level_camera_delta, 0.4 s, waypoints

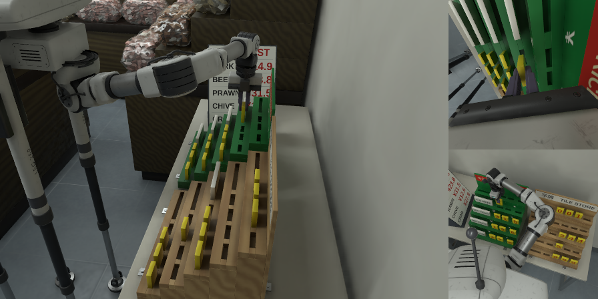R 85 526 1106, 1 100 0, 99 -1 -11, 11. Base. Camera 783, 2 54 84, 100 -3 0

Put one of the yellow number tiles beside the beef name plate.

R500530500501500500489 B500500500
